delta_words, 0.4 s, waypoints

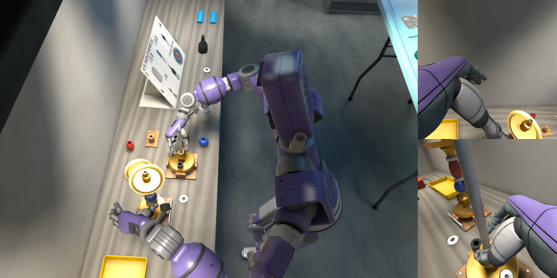R -102 1384 953, 28 76 -59, -89 -3 -45, 21, tips 17 20 124, 16 69 125, 6 44 66, -10 41 60. L -200 1047 514, -3 64 76, 100 0 4, 96, tips 15 12 123, 21 -106 124, 4 -106 125, -13 -107 122. Base. Camera 1522, 1 81 59, 100 -2 0

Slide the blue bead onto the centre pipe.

R left 9 up 4 away 40 cw 8 open 33t498479500i500525500m500500507r500499506 L right 0 tipnear 1 B500500500
